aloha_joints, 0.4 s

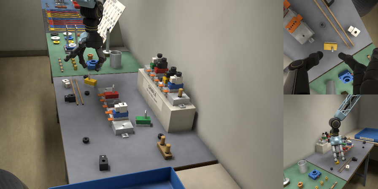R joints 39 42 41 113 -41 41 -87, 656 -73 111, -1 1 -100, -42 91 1, 48, tips 0 -37 176, 30 125 157, 0 35 178, -30 125 157. Torso joints 529. Camera -73 -1199 681, 62 63 -47, 74 -66 9
[0.675, 0.737, 0.709, 1.971, -0.721, 0.715, -1.524, 0.32, 0.000, -0.037, 0.176, 0.030, 0.125, 0.157, 0.000, 0.035, 0.178, -0.030, 0.125, 0.157, 0.529]

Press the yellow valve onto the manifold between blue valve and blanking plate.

[0.640, 0.771, 0.656, 1.984, -0.769, 0.655, -1.482, 0.32, 0.000, -0.037, 0.176, 0.030, 0.124, 0.157, 0.000, 0.035, 0.178, -0.030, 0.125, 0.157, 0.529]
